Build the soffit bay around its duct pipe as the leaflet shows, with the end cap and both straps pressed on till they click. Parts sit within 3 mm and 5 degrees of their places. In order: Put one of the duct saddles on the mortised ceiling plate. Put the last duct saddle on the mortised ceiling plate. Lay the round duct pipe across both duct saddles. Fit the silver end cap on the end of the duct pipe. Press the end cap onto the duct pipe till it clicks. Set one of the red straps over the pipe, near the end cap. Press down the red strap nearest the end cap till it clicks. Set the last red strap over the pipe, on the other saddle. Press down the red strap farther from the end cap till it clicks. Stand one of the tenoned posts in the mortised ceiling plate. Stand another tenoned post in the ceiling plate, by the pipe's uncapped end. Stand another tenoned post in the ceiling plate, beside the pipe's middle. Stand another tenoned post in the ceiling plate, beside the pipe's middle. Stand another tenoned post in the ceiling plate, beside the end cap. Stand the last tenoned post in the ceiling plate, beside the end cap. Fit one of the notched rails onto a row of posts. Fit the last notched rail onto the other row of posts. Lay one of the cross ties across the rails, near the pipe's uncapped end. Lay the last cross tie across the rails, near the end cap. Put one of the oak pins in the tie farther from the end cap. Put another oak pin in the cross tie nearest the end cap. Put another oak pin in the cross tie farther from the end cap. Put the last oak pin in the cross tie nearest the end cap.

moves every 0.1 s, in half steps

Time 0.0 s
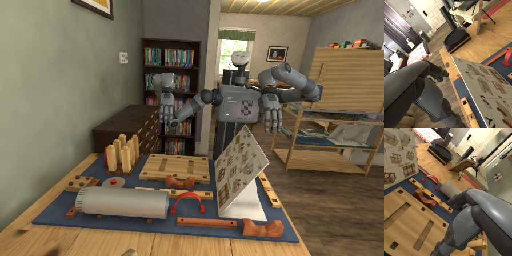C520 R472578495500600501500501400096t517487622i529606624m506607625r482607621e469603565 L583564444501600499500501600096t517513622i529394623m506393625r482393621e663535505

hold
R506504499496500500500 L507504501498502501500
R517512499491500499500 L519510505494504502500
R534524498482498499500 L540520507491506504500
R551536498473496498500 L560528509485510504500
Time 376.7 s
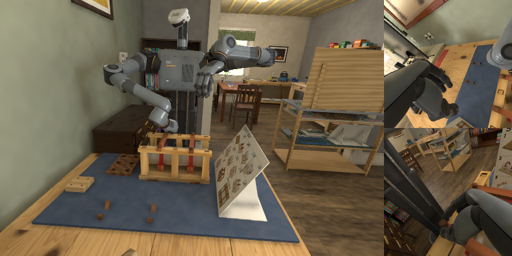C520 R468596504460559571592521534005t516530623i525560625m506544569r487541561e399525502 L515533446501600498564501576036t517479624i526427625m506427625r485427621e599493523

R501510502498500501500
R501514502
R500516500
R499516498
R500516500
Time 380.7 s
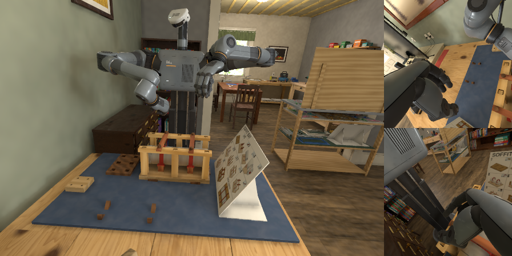C520 R457565489460559570592521534017t517523623i526569625m506544575r487540567e392509502 L515533446501600498564501576036t517479624i526427625m506427625r485427621e599493523

hold
hold
hold
hold
hold
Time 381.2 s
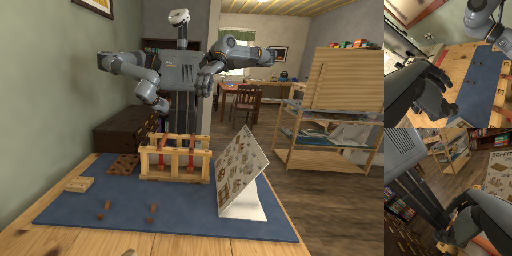C520 R457565489460559570592521534017t517523623i526569625m506544575r487540567e392509502 L515533446501600498564501576036t517479624i526427625m506427625r485427621e599493523

done
